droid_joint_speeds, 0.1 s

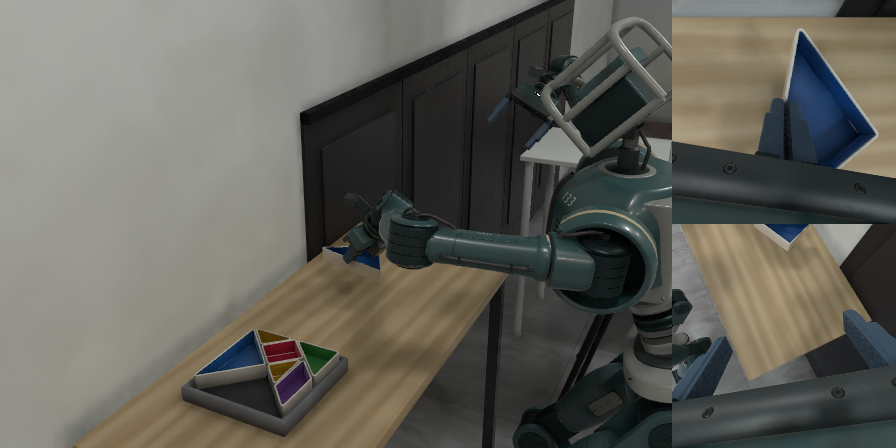R joints 10 70 51 116 -64 107 -40, 315 -380 321, 51 54 -67, 86 -36 36, 110. L joints 96 16 -103 86 -119 55 61, 602 -23 95, 60 -24 -76, -38 -92 -1, 4. Torso joints 305. Base. Camera -3 1428 841, 37 -84 -39, -92 -39 -3

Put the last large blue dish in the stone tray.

[0.00, 0.00, 0.00, 0.00, 0.00, 0.00, 0.00, 0.00, 0.05, 0.62, 0.04, 0.38, 0.07, -0.07, -0.18, 1.00, 0.000, 0.000, 0.000, 0.00]
